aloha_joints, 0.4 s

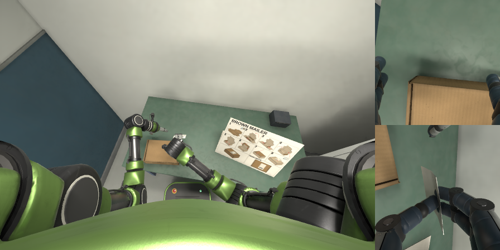R joints -53 -5 108 -10 -95 53, 422 51 202, 79 -1 -62, 62 -1 79, 0, tips 0 -6 143, 12 5 146, -12 5 146. L joints 8 -5 104 37 -91 75, 496 216 161, 31 8 -95, -6 -99 -10, 126, tips 0 75 145, 12 -74 147, -12 -74 147. Torso joints 814. Base. Head 0 62. Camera 98 -2 981, 47 0 -88, 0 -100 0
[0.139, -0.080, 1.822, 0.647, -1.585, 1.307, 1.00, 0.000, 0.075, 0.145, 0.012, -0.074, 0.147, -0.012, -0.074, 0.147, -0.925, -0.093, 1.882, -0.170, -1.664, 0.916, 0.00, 0.000, -0.006, 0.143, 0.012, 0.005, 0.146, -0.012, 0.005, 0.146, 0.814, 0.000, 0.000, 0.000, 0.000, 1.082]

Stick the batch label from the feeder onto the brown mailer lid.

[0.130, -0.072, 1.814, 0.643, -1.582, 1.314, 1.00, 0.000, 0.075, 0.146, 0.012, -0.073, 0.147, -0.012, -0.074, 0.147, -0.911, -0.094, 1.880, -0.165, -1.659, 0.905, 0.00, 0.000, 0.015, 0.131, 0.012, -0.020, 0.131, -0.012, -0.019, 0.131, 0.814, -0.058, 0.085, -0.001, 0.000, 1.082]
